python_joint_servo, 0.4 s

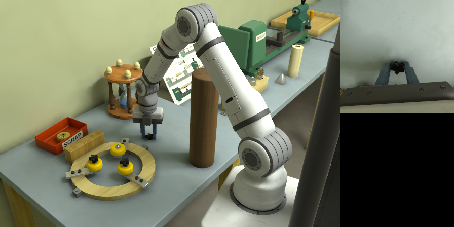R joints 21 38 108 0 34 -133, 544 -181 16, 0 0 -100, -93 -37 0, 33. Torso joints 582. Base. Camera -84 821 837, 40 -75 -52, -88 -47 0
arm.servo_j([0.359, 0.671, 1.877, 0.002, 0.593, -2.313])
arm.gripper.move(0.033)
torso.move(0.582)
base.move(0.000, 0.000, 0.000)

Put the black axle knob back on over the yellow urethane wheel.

arm.servo_j([0.359, 0.660, 1.876, 0.002, 0.605, -2.316])
arm.gripper.move(0.000)
